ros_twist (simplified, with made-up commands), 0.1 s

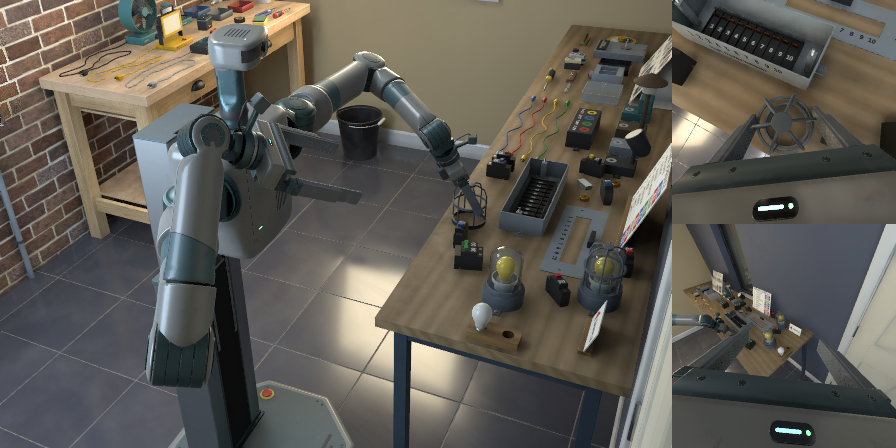R 422 -246 557, 62 65 -43, 62 -75 -23, 128. L 485 550 65, 40 24 -88, 52 -86 0, 100. Base. Camera 883 -1272 1155, -36 77 -53, 92 40 -4

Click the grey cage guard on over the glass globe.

right_twist: {linear: {x: 0.000, y: 0.000, z: 0.000}, angular: {x: 0.00, y: 0.00, z: 0.00}}
right_gripper: {position: 0.128}
left_twist: {linear: {x: 0.001, y: 0.002, z: 0.113}, angular: {x: 0.00, y: 0.00, z: 0.00}}
left_gripper: {position: 0.086}
cmd_vel: {linear: {x: 0.000, y: 0.000}, angular: {z: 0.00}}
